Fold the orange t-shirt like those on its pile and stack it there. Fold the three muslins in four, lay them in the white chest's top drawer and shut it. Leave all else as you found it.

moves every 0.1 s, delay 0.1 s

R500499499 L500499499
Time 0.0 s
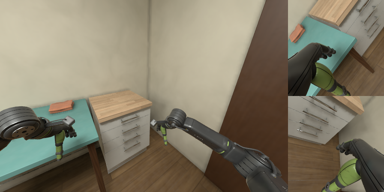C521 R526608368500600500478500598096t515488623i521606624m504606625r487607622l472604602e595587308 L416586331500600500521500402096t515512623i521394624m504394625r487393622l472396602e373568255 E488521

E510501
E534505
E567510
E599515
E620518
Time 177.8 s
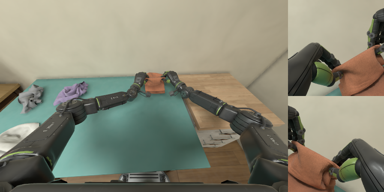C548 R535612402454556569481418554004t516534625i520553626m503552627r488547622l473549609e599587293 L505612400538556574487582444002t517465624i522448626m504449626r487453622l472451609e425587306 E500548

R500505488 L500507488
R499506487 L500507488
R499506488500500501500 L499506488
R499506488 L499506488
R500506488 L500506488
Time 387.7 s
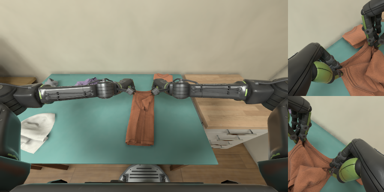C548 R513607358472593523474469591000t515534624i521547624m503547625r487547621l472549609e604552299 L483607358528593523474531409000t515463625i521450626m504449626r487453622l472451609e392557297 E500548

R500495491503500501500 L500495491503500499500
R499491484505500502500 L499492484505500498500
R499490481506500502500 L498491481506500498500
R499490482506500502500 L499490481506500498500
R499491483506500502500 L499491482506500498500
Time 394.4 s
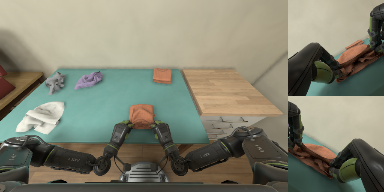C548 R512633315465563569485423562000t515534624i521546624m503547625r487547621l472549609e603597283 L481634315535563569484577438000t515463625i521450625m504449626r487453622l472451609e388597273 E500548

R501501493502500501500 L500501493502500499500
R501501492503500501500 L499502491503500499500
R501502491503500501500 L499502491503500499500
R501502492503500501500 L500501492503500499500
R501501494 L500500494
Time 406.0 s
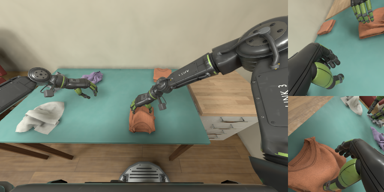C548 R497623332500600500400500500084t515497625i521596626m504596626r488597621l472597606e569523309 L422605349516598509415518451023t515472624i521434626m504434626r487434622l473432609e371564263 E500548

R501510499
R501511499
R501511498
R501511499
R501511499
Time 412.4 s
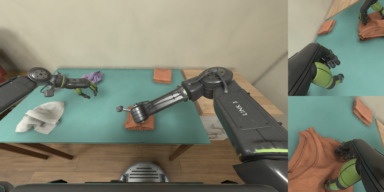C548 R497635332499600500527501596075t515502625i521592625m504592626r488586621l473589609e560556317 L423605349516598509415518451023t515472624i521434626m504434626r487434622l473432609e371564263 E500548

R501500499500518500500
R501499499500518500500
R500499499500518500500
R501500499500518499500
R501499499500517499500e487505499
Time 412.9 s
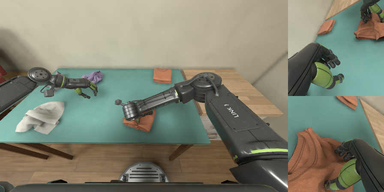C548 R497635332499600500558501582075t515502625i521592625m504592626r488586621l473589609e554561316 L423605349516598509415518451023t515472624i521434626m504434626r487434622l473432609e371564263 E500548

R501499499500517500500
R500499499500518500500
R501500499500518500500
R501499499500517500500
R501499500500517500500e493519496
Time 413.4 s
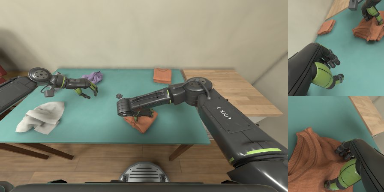C548 R497635331500600499582501557075t515502625i521592625m504592626r488586621l473589609e549565316 L423605349516598509415518451023t515472624i521434626m504434626r487434622l473432609e371564263 E500548

R501499499500518500500
R501500499500518500500e492516496
R501499499501518500500
R501500499500518500500e490500499
R501499500500518500500
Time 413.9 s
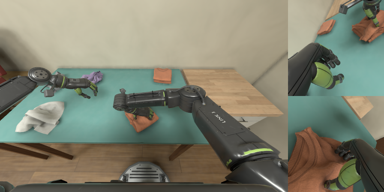C548 R497635331499600500596501527075t515502625i521592625m504592626r488586621l473589609e546573314 L423605349516598509415518451023t515472624i521434626m504434626r487434622l473432609e371564263 E500548

R501499500500516500500e491495500
R501500499500513500500
R501499499500509500500
R501499498500504500500
R501499499500501500500
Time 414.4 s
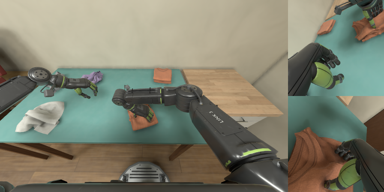C548 R497635332499600499600501500075t515502625i521592625m504592626r488586621l473589609e543572314 L423605349516598509415518451023t515472624i521434626m504434626r487434622l473432609e371564263 E500548

hold
hold
hold
R501495500e497494501
R501490500e497489502
R500486500500499500500e499488502
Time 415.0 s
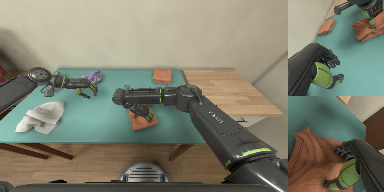C548 R497634332500600499600500499075t515502625i521592625m504592626r488586621l473589609e542571314 L423605349516598509415518451023t515472624i521434626m504434626r487434622l473432609e371564263 E500548

R500484500t500495500i500504500m500504500r500510500l500506498e497484503
R501482500500499500500e498483503
R501484499500498500500e498486502
R501492499500499500500e499495500
Rl500501500e497499500
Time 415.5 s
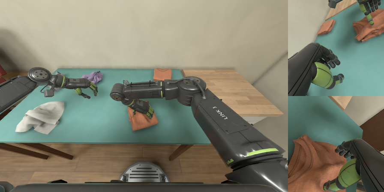C548 R497626332500600499600500501083t514497625i521595625m504595626r488596621l472594607e542563315 L423605349516598509415518451023t515472624i521434626m504434626r487434622l473432609e371564263 E500548

hold
hold
Rl500502499
hold
R501498499
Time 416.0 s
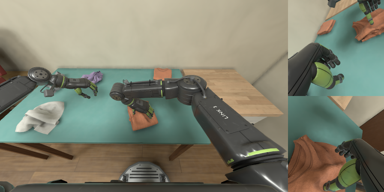C548 R497626332500600499600500501084t514497625i521596625m504596626r488596621l472595607e542562315 L423604349516598509415518451023t515472624i521434626m504434626r487434622l473432609e371564263 E500548

R501496499
R501494499l500499500
R501493498500499500500
R502494498l500501500
R502496499l500501500
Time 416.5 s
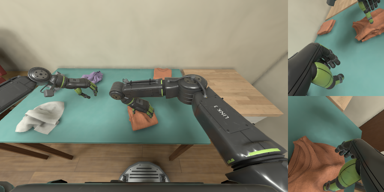C548 R497624332500600499600500502084t515497625i521596625m504596626r488596621l472596606e543561315 L423605349516598509415518451023t515472624i521434626m504434626r487434622l473432609e371564263 E500548

hold
hold
hold
hold
R501497498501496500500t500507500i500492500m500492500r500491500l500496502 Lt500508500i500492500m500492500r500492500l500492500
R502495498501491500500t500510500i500488500m500489500r500487500l500493503e501492501 L502498499t500510500i500490500m500490500r500490500l500490500
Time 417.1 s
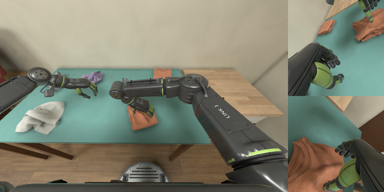C548 R497623332500600499600500503083t515497625i521595625m504596626r488596621l472597606e543561315 L423605349516598509415518451023t515472624i521434626m504434626r487434622l473431609e371564263 E500548

R503494499501486500500t500510500i500489500m500489500r500488500l500492503
R503493501500483500500t500509500i500489500m500488500r500488500l500489502e508496501 L503499499
R503492502500482500500t500509500i500495500m500493500r500495500l500488501e509500501 L503499499
R503493502500482500500t500509500i500495500m500495500r500495500l500491500 L503499498
R504493503501482500500t500498500i500499500r500497500 L503499498
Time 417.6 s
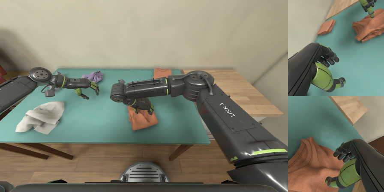C548 R498620333500600500595500532052t515512625i521580626m504579626r488579621l472581610e546558316 L423605348516598509415518451043t515482624i521424626m504424626r487424622l472422609e371564264 E500548

R504493503501481500500t501502499i500495499m500496499 L503499499
R504495502500481500500t500503500i500497500m500497500 L504499499
R504495503500482500500t500505500m500498500 L504499498
R504495504500482500500t500503500i500499500m500499500 L504499498
R504497503500482500500t501509498i500495499m500497499 L504500498
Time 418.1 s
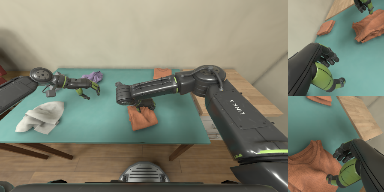C548 R500618335500600501580499560045t515516625i521576625m504576626r488576621l472579610e553553317 L425605348516598509415518451043t515482624i521424626m504424626r487424622l472422609e371564264 E500548

R505497503500482500500t500501500i500500499m500500499 L504500498
R505497504500482500500i500501500m500501500 L504499498501500501500
R505498505500482499500e515491499 L505499498
R505498505501482499500e513488498 L505499498502499500500
R505498505501482498500e514490498 L505500498502499499500
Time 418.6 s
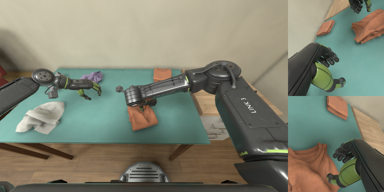C548 R502617338502600501551498586043t515518625i521575625m504576625r488576621l472579610e561549316 L427605348515598510415518451043t515482624i521424626m504424626r487424622l472422609e371564264 E500548

R506498505501482498500 L505500497502499499500
R506497506501482498500 L505499497503498499500
R507498506501482498500 L506500497503498500500
R506498506502482498500 L506500497503498500500
R506498506502482498500 L507500497
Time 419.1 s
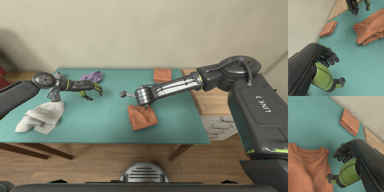C548 R504616341505600503522496597043t515518625i521576625m504576625r488576621l472579610e570545315 L429606347516598514416521449043t515482624i521424626m504424626r487424622l472422609e370563261 E500548

R506499506502482498500e517492495 L507501497503498500500
R507499506503482498500 L507501497503498500500
R506499505503482498500 L508501496503498500500
R506499505503482498500 L509501497503498500500
R507499505503482498500 L511502496503498500500
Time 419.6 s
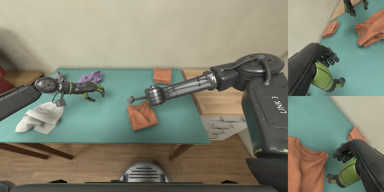C548 R508616345507599511483491598043t515518625i521576625m504576625r488576621l472579610e579542312 L433607346515597520419524447043t515482624i521424626m504424626r487424622l472422609e369563259 E500548

R507499506504482498500 L513503496504497500500
R506500506505482499500e516498493 L516503495504497501500
R506500505505482499500 L517503495504496501500
R507500505505482499500 L519504495504496501500
R507501505505483499500 L520505495505497501500
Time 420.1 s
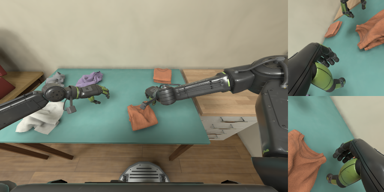C548 R510616349506598521450484585043t515518625i521576625m504576625r488576621l472579610e589541308 L440610344513595528422527444043t515482624i521424626m504424626r487424622l472422609e369564258 E500548

R507501505505483500500 L520504495505497501500
R507500505506483500500 L520505494505496501500
R507501504506483500500 L520505495505497502500
R506501503506483500500 L519505495505498502500
R506501502506482501500 L518504496505498501500
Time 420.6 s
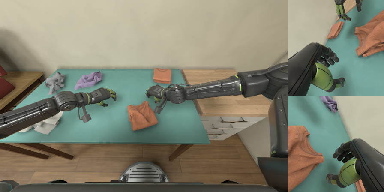C548 R513617353498595532425477562043t515518625i521576625m504576625r488576621l472579610e598543303 L450613343508593537424530442043t515482624i521424626m504424626r487424622l472422609e370568261 E500548

R506501502505483501500 L517504496505498501500
R506500502505483501500 L517504496504499502500
R506500502506483502500 L516504496504499502500
R506501501506483502500 L516504496505499501500
R506501501506484502500 L516504495505500501500
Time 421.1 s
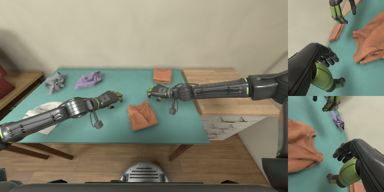C548 R516618355484590540410470531043t515518625i521576625m504576625r488576621l472579610e604544299 L459616341505589545425533442043t515482624i521424626m504424626r487424622l472422609e374575265 E500548

R505501501506484503500 L516505496505500502500
R505501500506484503500 L516505496505500502500e507514507
R504501500504487503500 L512503497504500501500
R503500500503492502500e502510499 L508501498503500501500
R501499500502496501500 L504501498
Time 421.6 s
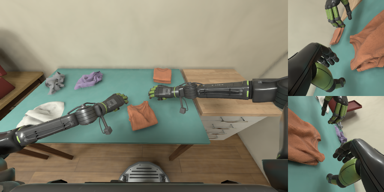C548 R517618355468585542407464502043t515518625i521576625m504576625r488576621l472579610e606547297 L466618340503585552425536445043t515482624i521424626m504424626r487424622l472422609e377583268 E500548

hold
R500498499
hold
R500499499
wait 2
R499499499
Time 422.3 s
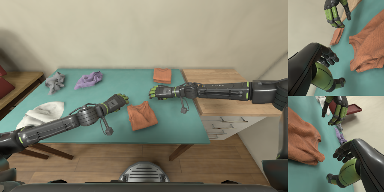C548 R517618355467585542407464500043t515518625i521576625m504576625r488576621l472579610e607549297 L467618340503585553424536445043t515482624i521424626m504424626r487424622l472422609e378584268 E500548

hold
hold
hold
R497500498499499500500t500503499r500495500l500495500 L504501500500501499500t500497500i500502500m500501500r500504500l500504500
R492502497499497500500t500508499i500497500m500498500 L507504500499502499500t500491499i500505499m500503499
R489505497498496500500t500502500i500500501m500499500 L509508501499503499500t500496500i500502500m500501500
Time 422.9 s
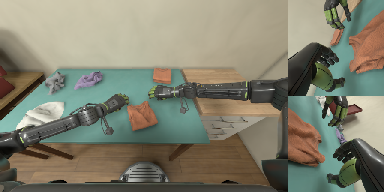C548 R516619355467585541407464499041t515519624i521575625m504576625r488574621l472576610e606549297 L468619340504585552424537446041t515481624i521425626m504424626r487426622l472424609e378584268 E500548

R487508496498496500500t500507499i500497500m500498500 L510510502499503499500t500491498i500505499m500503499
R488509496498497500500t500499500i500497500m500497500 L510511502498503499500t500499500i500501500m500501500
R490509496498497500500t500504499m500498499 L510511501t501493499i500505499m500503500
R493509496t500498501m500498500 L508511500500501499500t500502501i501500500m501500500
R495511497t500504500i500498500 L506511499t500504501i500499500m500501500
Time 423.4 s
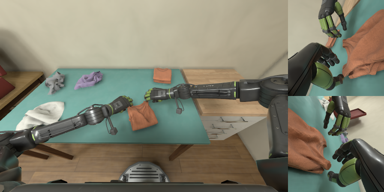C548 R510624353464587535407464494032t515525624i521571625m504572625r488572621l472574610e601551301 L474625341507586550422536449028t515472623i521431625m504428625r487428622l472426609e382588271 E500548

R497512498500500500500t500498501i500501500m500501501 L504511500500500500500m500501500
R498513498i500501500m500499500 L504512500
R498514498i500501500 L504512500
R499515498 L503512500
R500512498t500499500 L502509500
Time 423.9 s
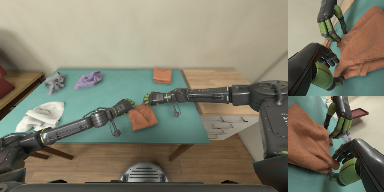C548 R508631352464587535407464495033t515523625i521572625m504571625r488571621l472574610e600558302 L476632342508586550422536449033t515477624i521429625m504429625r487428622l472426609e385593271 E500548

R500508498 L500506500
R500503499 L500502499
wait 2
L500499499
R500500499
R500501499 L500501499
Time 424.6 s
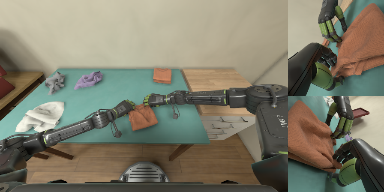C548 R508635352464587535407464494034t515522625i521572625m504571625r488571621l472574610e599561302 L476635342508586550422537449033t515477624i521429625m504429625r487428622l472426609e386595270 E500548

R500502499 L500503499
R500503498 L500503499500501500500
R500503498 L499502500
L499502500
hold
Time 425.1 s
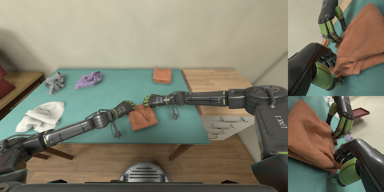C548 R508636352464587535407464494034t514523624i521572625m504571625r488571621l472574610e599562302 L476636342508586550422537450033t515477624i521429625m504429625r487428622l472426609e386595270 E500548

Lt500502500
Rt502499500
hold
Rt502498500
Lt501503500
Lt501503501
Rt503498501
R500501499 Lt501503501
hold
L499502500t501504501
hold
Rt503497500 Lt502504501
hold
Rt502504500i500496500m500496500r500495500l500495500 Lt501497500i500504500m500504500r500505500l500506500
R499501499t501503500 L500502500t500496500
Rt501504500i500496500m500496500r500495500 Lt500495500m500505500r500505500
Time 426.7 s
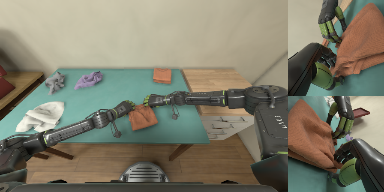C548 R508636352464587535407464494033t515523624i521571625m504571625r488571621l472573610e599562303 L476636342508586550422537450032t515477624i521429625m504429625r487429622l472427609e386595271 E500548

R498500499t500503500i500495500m500495500r500495500l500495500 L501500500t500496500i500504500m500505500r500505500l500505500
Rt500503500r500495500l500494500 L502500500t501496500r500505500l500505500
R498499499i500495500m500495500r500495500l500494500 Lt501496500i500504500m500505500r500505500
Rt500503500i500495500m500495500r500495500l501494500 L501499500500500501500t500496500i500504500m500505500r500506500l500505500
R499499499t500503500i500495500m500495500r500495500l500494500 L502499501t500496500i500504500m500505500r500505500l500505500
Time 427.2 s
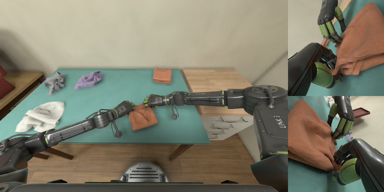C548 R507636352464587535407464494021t515528624i521564625m504564625r488562621l472564610e598563303 L477636342508586550422536449019t515470624i521435625m504437625r487437622l472435609e386595270 E500548

R498499499t500504500i500495500m500495500r500495500l500494500 L502499501500500500500t500496500i500504500m500505500r500506500
Rt500504500i500494500m500495500r500495500l500494500 L502499501t500495500i500504500m500505500r500506500l500505500
R498499500t500504500i500494500m500495500r500495500l500494500 L502499501t500495500i500504500m500505500r500506500l500504500
Rt500505500i500493499m500495500r500495500l500494500 L501500500t500495500i500505500m500505500r500506500l500505500
R500500500t500505500i500492499m500495500r500495500l500494499 Lt500494500i500505500m500505500r500506500l500505500
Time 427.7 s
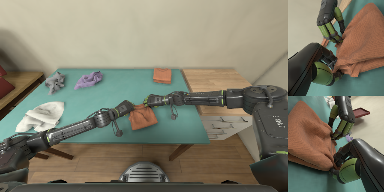C548 R506636352464587535407464494011t515532624i521559626m504557625r488556622l472556610e598563303 L477636343508587549422536449009t515465625i521440625m504443625r487445622l472442609e387596272 E500548

Rt500506500i500492499m500495500r500495500 L500501500t501493500i500506500m500506500r500506500l500505500
Rt500507500m500494500r500495500 Lt501492499i500507499m500507499l501505500
Rt500508499i500497498m500494499 Lt501495499i500508499m500507499l501504500
Rt501510497i499492497m500497498 Lt501490497i500506498m501504498
R500501500t502517495i499488496m500495497 Lt502482495i500509497m501506497
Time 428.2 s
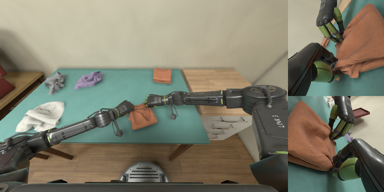C548 R506636352464587535407464494004t514534626i522554627m504551627r488548622l472549609e598563304 L478636343508586550422536449003t514464626i521443627m503448627r487453622l472450609e387596272 E500548

Rt502522492i498484495m501493496 Lt503475492i499512495m501507496
Rt502523492 Lt503475491i499513495m501509496
hold
R501499499 L500500499t503476491
R501497500 L499497499
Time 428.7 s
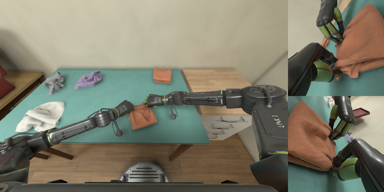C548 R506636352464587535407464494002t514535626i521553626m505551626r488547622l472549609e598563304 L478636344508586550422536449001t514462626i521444626m504447628r487453622l473451609e387596272 E500548

R501494500501500500500 L499494499
R501490499502499500500 L499490498501500501500
R502487499 L499487498502499501500
R502487499501500500500 L499487498502499500500
R501488500502500501500 L499488498502500500500
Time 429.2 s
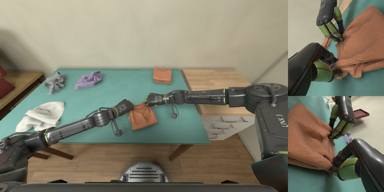C548 R506633352464586536407464493002t514535625i521552626m505551626r488547622l472549609e599560303 L477633343507586551422536449001t514462626i521444626m504447628r487453622l473451609e386594272 E500548

R501491500 L499491499
R501494500 L500494499
L500497499
R500498499
hold
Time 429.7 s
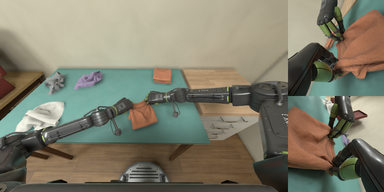C548 R506629352463585538407463492002t514535625i521552626m505551626r488547622l472549609e600558302 L477629343507585552422537450001t514462626i521444626m504447628r487453622l473451609e386593272 E500548

hold
R501494498498502499500 L500494500499501500500
R502488497497504499500 L500488500497502499500
R503482495495505498500 L501482499495504498500
R505480493493506498500 L502479499493505498500
R505478493493507498500 L502478500492505499500
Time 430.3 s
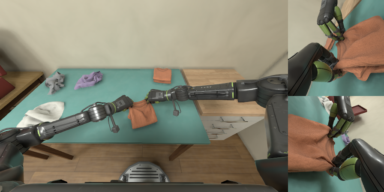C548 R508623351467588534406465500001t514535625i521552626m505551626r488547622l472549609e600552302 L477623342510588547420535451001t514462626i521444626m504447628r487453622l473451609e384589274 E500548

R505478493492507498500 L502479500492506499500
R504479492492506498500 L502479499492506498500
R504480492492506499500 L502479499492505498500
R503483493494504499500 L502483498494504499500
R503488495496503499500 L502488498496503499500
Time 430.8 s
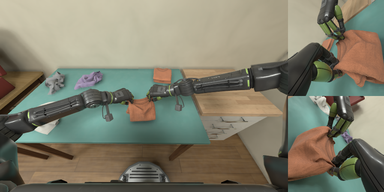C548 R510613347473593525406469517001t514535625i521552626m505551626r488547622l472549609e599535300 L478613342517593532416531455001t514462626i521444626m504447628r487453622l473451609e382577280 E500548

R502494497 L501494499497502499500
L501497499499501500500
L501499499
hold
hold
